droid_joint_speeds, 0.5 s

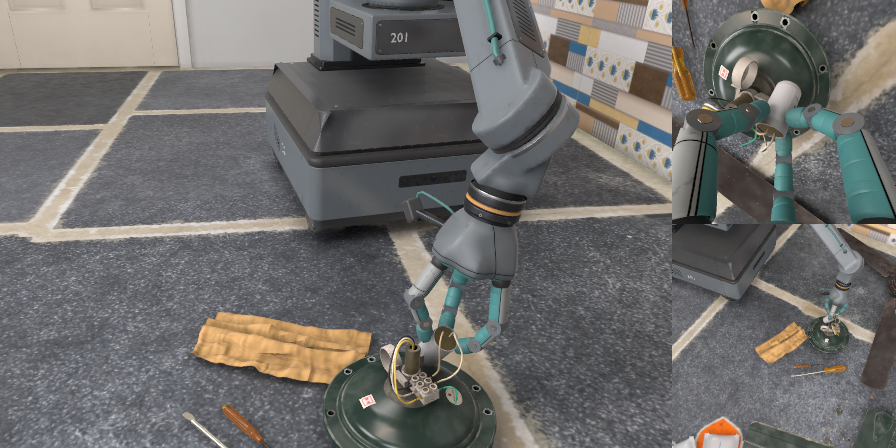R joints 11 94 31 -34 64 -110, 711 -186 125, -1 -23 -97, -2 97 -23, 22, tips 0 -23 146, 9 6 142, -20 11 146. Torso joints 16. Camera 1191 -452 527, -86 24 -45, 27 96 1

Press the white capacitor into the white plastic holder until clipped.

[-0.15, 0.01, 0.19, -0.62, -0.05, -0.26, 0.95, 0.000, 0.000, 0.000, 0.002, 0.001, 0.001, -0.002, -0.003, 0.000, 0.000]
